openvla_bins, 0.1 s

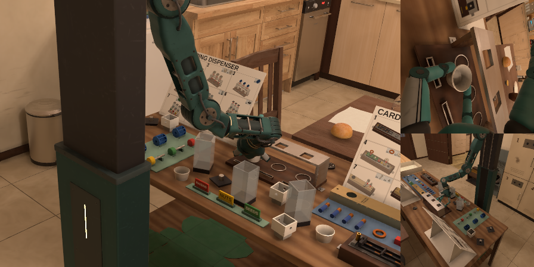R 191 56 1787, 19 20 96, 94 -33 -12, 107, tips 0 -35 151, 100 58 134, -30 17 152. Base. Camera 883, 6 -90 -43

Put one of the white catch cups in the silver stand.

130 127 134 128 129 126 159 128 128 128 128 128 128 128 128 128 128 128 128
